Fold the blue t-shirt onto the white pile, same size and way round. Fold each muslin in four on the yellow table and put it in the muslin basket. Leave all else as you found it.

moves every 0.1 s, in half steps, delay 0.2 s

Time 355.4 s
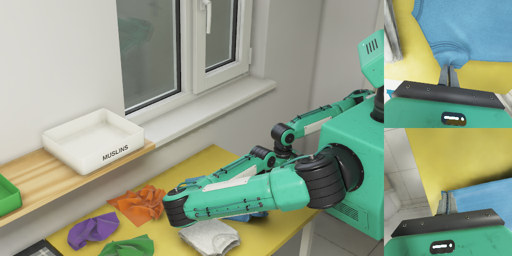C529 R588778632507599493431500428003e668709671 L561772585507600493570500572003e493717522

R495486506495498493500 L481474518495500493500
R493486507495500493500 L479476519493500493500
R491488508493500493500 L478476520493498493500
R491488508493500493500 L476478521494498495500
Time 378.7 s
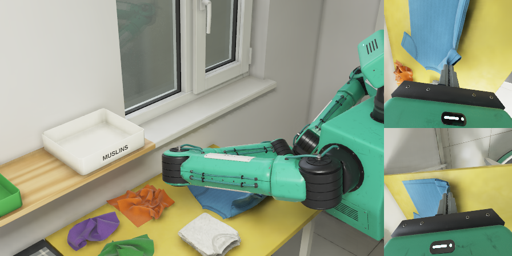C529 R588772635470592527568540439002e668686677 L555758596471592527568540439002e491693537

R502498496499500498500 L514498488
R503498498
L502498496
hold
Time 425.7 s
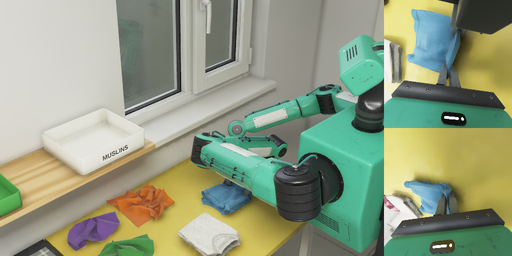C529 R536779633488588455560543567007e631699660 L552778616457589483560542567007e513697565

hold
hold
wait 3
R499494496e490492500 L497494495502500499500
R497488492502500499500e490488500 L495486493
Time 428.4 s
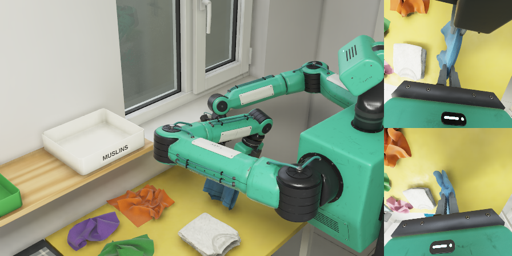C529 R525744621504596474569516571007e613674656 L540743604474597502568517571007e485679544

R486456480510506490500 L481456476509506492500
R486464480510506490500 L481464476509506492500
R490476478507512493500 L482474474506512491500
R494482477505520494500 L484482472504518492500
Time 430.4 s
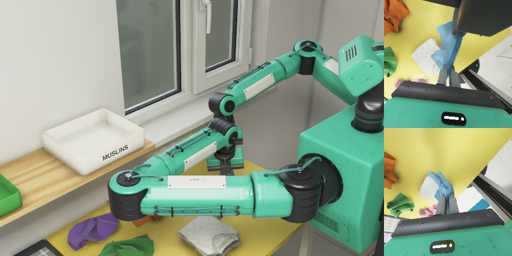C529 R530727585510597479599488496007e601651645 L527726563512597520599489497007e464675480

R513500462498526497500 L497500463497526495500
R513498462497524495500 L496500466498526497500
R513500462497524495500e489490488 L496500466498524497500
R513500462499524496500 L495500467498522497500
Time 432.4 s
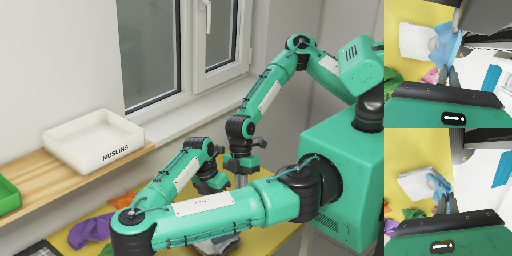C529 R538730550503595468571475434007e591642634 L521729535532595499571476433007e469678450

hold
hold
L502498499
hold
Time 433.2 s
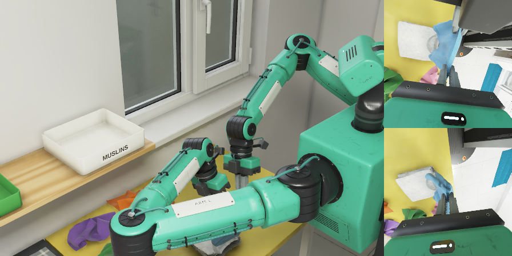C529 R538730549503595468570476433007e591642633 L521729534532595498570475433007e469678449

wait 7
R508500494499502498500 L507498495
R512502489498502497500 L512500489499500498500
R515504487498500497500 L514502485495500496500
R516504484497500495500 L515504483495502496500
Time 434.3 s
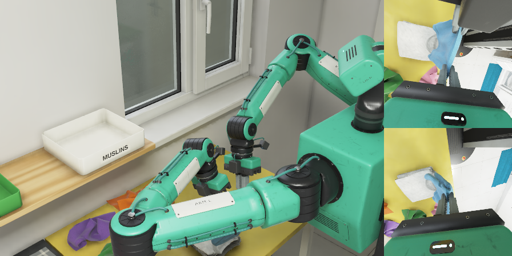C529 R539730549503595468570475433007e591642634 L522729534532595498570475433007e469678449

R518506483497500495500e493510497 L515506483495502496500
R518508483494500495500e493510497 L516508481495500493500
R518510483494500495500e493518500 L516510481495500493500
R516512484494500495500e491524501 L515512483494500495500
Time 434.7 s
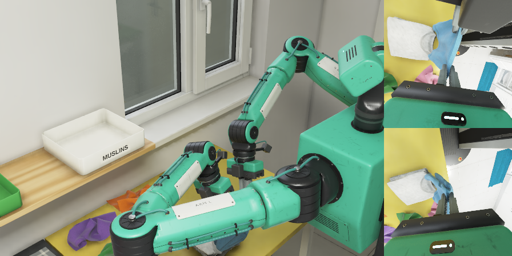C529 R542732545507593465569470434007e590644633 L524731530535593495569470434007e470679448

R513516487494500492500 L513514487493500493500
R510520490494500492500 L510518490493500493500
R508526494494500495500 L507524493494502495500
R505530497495500496500 L504530495495502496500
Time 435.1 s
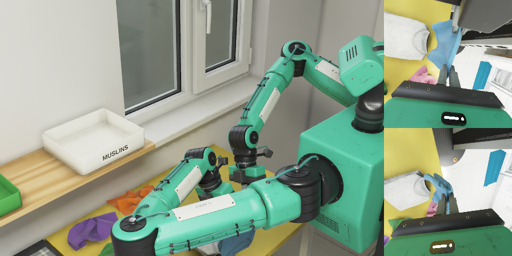C529 R544735542511591461567464436007e588648633 L527734527540591491567464436007e471680446

R503528498498500497500 L502530496
R502528499 L501528497499500498500e499502498
R498524504 L497522502500500500500
R494518509502500503500 L491516508502500503500
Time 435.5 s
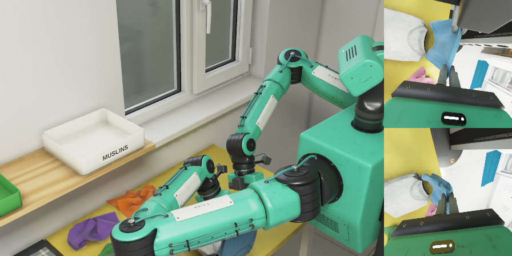C529 R544742541514590458566460437007e586655634 L527741526543590488566460436007e470683447

R487514516503500505500e498496497 L486514515503500505500
R480512521505500504500e498498497 L480512521503500505500
R475510527505500504500e498510501 L475510527503500505500
R473510531503502505500e499512503 L470510530505500504500
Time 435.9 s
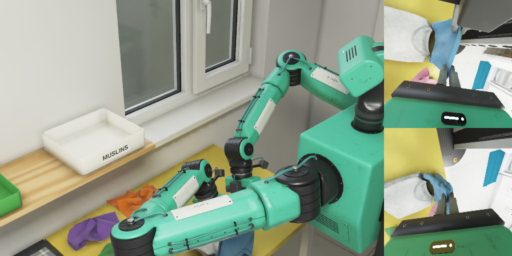C529 R542746544512591459567462436007e586656633 L524745528541591489567462436007e470683448

R469510533503502505500e499510503 L467510533505500504500
R469512533505500504500e498512501 L468510534503502505500
R468512534505500504500e498514501 L469510533503502505500
R469512533505500504500e498514501 L468512532503500505500
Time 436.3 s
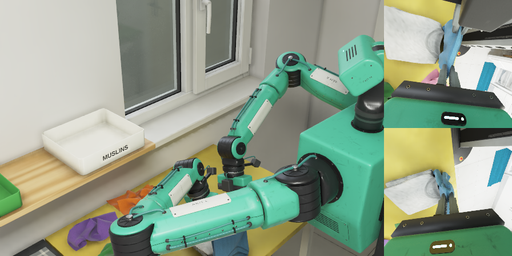C529 R535749551509592462568466435007e586658634 L517748535538592492568466435007e469683451

R473512531503500505500e497512499 L472512529503500505500
R476514529e497510499 L475514527505500504500
R478516525504500502500e497512499 L477516523505500504500
R480516524504500502500e497514499 L479516522
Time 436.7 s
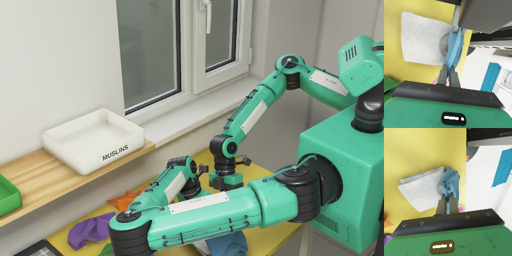C529 R528752558507593464569470434007e586660635 L510751542536593494569470434007e468685457

R480516524502500503500 L479516522502500503500
R480516524502500503500 L479516522502500503500
R481518522504502502500 L481516522502500503500
R482518520504502502500 L481516522502500503500
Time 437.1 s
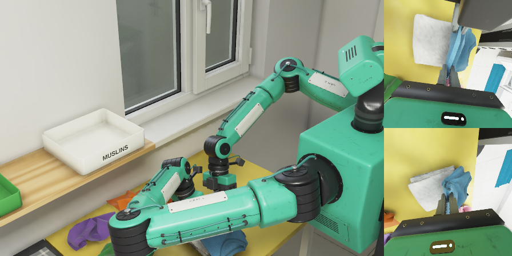C529 R522756563505594466570472434007e585663634 L505755548534594497569473433007e467686460

R484516519502500503500 L482516520502500503500
R484516519502500503500 L482516517502502503500
R485516520502500503500 L484516516502502503500
R485516517 L485516517502500503500
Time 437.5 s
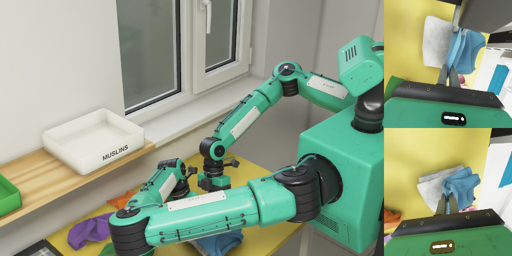C529 R518760568503595468570475433007e584667634 L500759552532595498570475433007e466688464

R487514516501500502500 L487514516
R489512515504500502500e493508493 L486512515
R490512514e492504491 L487512513502500503500
R491512511 L491512511
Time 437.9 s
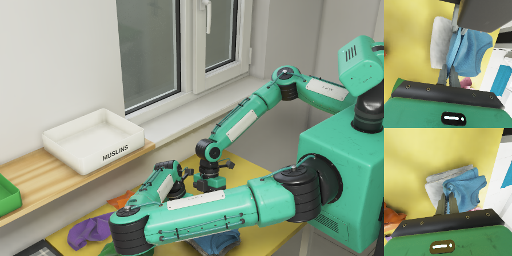C529 R514764571502595469570476433007e584670634 L497763556531595499570476433007e466690467

R492512513501500502500 L492510510
R494510512 L492508510501500502500
R494508509 L494508509
R496506508501500502500 L495506506501502502500
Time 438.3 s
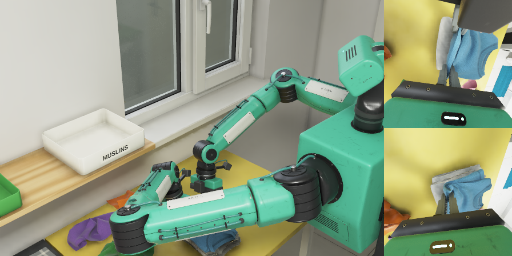C529 R512767574501595470571478433007e583672633 L494766559530595500571478433007e466691469

hold
L500500500501500502500
hold
hold
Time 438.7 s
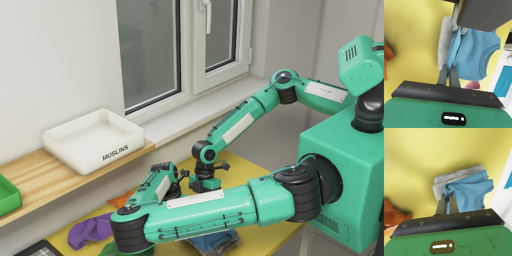C529 R510768575501595470571478433007e583673633 L493767560530596500570478432007e466692470

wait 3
R503500501501502502527 L502498499501500502527
hold
hold
L503498501500500500500
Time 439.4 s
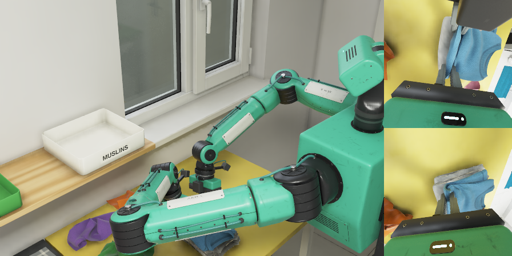C529 R510768575500595470570479432020e583673633 L493767560529596501571479432022e466692470

hold
hold
L503498501
R496496505504498502500 L499498506501500502500
R491494511505498504500 L494496509502500503500
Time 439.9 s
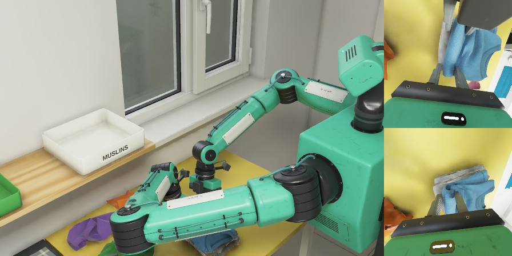C529 R510768575500596470570479432034e583673633 L493767560529596501571479432034e466692470

R487492516506500505500 L490494514506500505500
R488488518506502508500 L489492515507500507500
R492484513507500510500 L492488513507500507500
R497480507508500509500e501472497 L494486512507500507500
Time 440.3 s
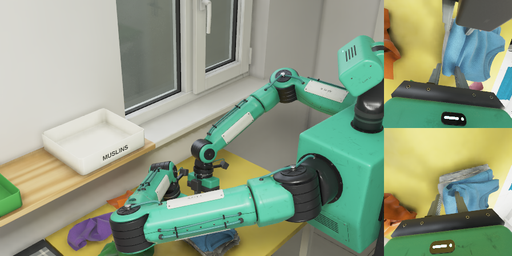C529 R508767578497597474571484432034e582672633 L491767562527596504571483432034e466692470

R501470502507500507500e499464496 L497484507507500507500e498488501
R502462503507500507500 L499480503505500507500
R506460505506502505500 L504472502505500507500
R509460506507504503500 L507468503503500505500
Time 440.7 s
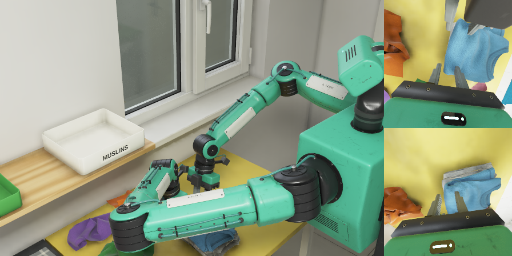C529 R507762580491597480572492431034e583665632 L489764564521597509572490431034e466690470

R513462508507510500500 L507464503505500504500
R516466513507516495500 L504464502505498504500
R524468520505518494500e510466500 L504466499502494503500
R530470526507518493500e514464503 L503468498501492502500
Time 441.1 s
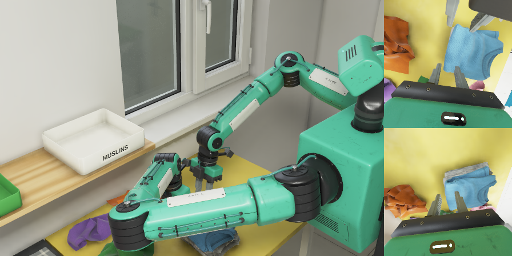C529 R508754581489598485568497427034e585657633 L490757565518598512572495431034e465687468

R533470531507518493500e519464506 L504468495501490502500
R535470534507520493500e520468508 L504466492501490502500
R538472537507520493500e523468509 L505466489500488500500
R540474538507520493500e523470509 L505468487500488500500
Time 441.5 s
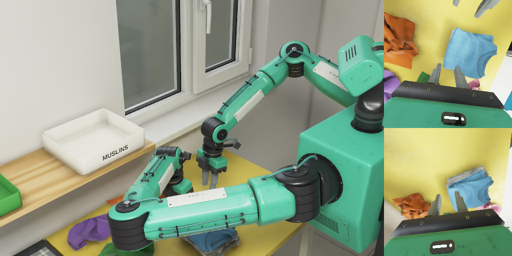C529 R514747587493599492557497418034e588648633 L490750564515598514577497436034e466685466

R541476535506520491500e523472509 L506468484501490502500
R538476534506520491500e522474507 L506468481501490502500
R536478531505520494500e522476507 L507470478498488501500
R535478529505522497500e523478509 L509470477500488500500
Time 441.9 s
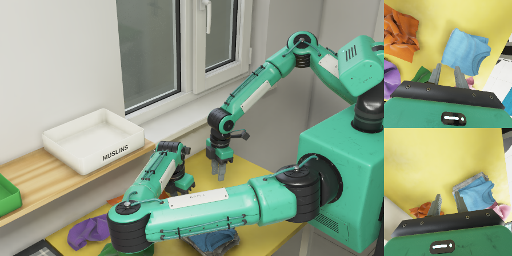C529 R523742595498600497543498410034e594640635 L491743561514598516582498443034e466682462

R534480525502522499500e526480509 L507470475500490500500
R531482525500524500500 L506472474500490500500
R530484523500524500500 L505474472501490502500
R529482521500522500500 L507474471501490502500
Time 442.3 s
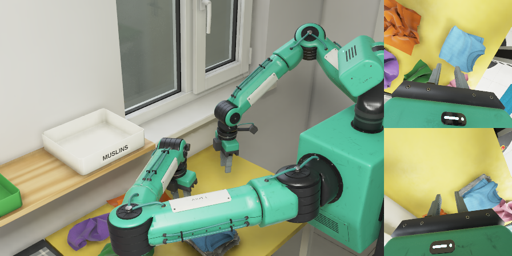C529 R530738601500600500527500404034e600634637 L492737555512598517586498450034e467680456

R530484518500522500500 L508476470500490500500
R529486517500522500500 L507478471500492500500
R526488516500520500500 L507480471498492501500
R526490516499518498500e518486505 L507482471498492501500
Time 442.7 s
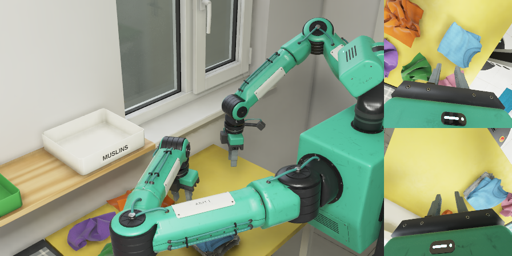C529 R536734606499600500510500400034e607630640 L493732549510598519590499457034e470678448

R525490515499516498500 L505484472500492500500
R522490511500514500500 L504486473500494500500
R520494511500514500500 L506486477500494500500
R517494510500512500500 L505488479501494502500
